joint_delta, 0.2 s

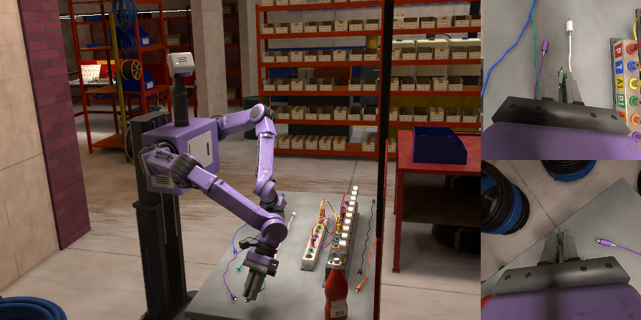R joints 104 36 33 58 -58 -90 -25, 574 -525 61, -16 -56 -81, -94 33 -4, 13. L joints 113 -10 42 90 -42 -92 17, 445 75 47, 8 59 -81, 100 -5 6, 13. Torso joints 677. Base. Camera 1113 -1666 859, -42 86 -29, 91 42 -5

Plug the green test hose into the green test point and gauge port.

R576507520563556481565487 L560566524540490541535487 B500500500
